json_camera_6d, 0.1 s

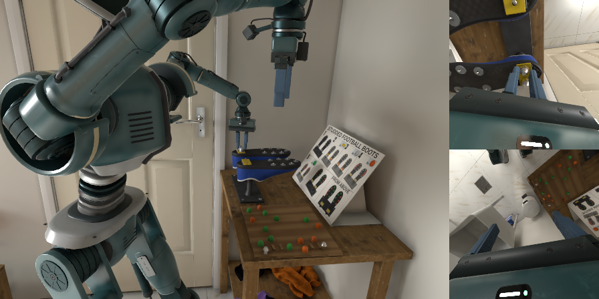R 126 -116 653, -2 95 32, 28 -30 91, 110. L 75 -15 1312, -1 95 32, -97 -9 23, 21. Base. Camera 583, 2 -95 -32
{"right": {"position": [0.126, -0.116, 0.653], "rotation": [-0.959, -0.109, 0.261, 0.282, -0.300, 0.911], "gripper": 0.110}, "left": {"position": [0.075, -0.015, 1.312], "rotation": [-0.243, 0.304, -0.921, -0.970, -0.089, 0.227], "gripper": 0.021}, "base": [0.000, 0.000, 0.000]}

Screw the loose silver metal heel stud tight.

{"right": {"position": [0.126, -0.116, 0.653], "rotation": [-0.959, -0.109, 0.261, 0.282, -0.300, 0.912], "gripper": 0.110}, "left": {"position": [0.075, -0.015, 1.312], "rotation": [0.214, 0.310, -0.927, -0.977, 0.054, -0.208], "gripper": 0.021}, "base": [0.000, 0.000, 0.000]}
